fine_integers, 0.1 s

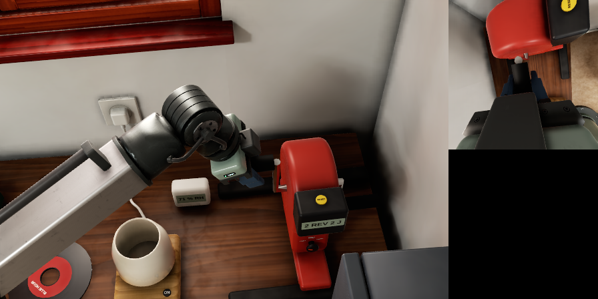R 933 506 259, 37 21 -91, 4 -98 -20, 33. Camera 912 -13 972, -3 62 -78, 100 -4 -7
93265,50643,25887,-28783,-75,-5592,3258

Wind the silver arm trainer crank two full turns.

93177,51470,26186,-28708,-107,-5564,2825
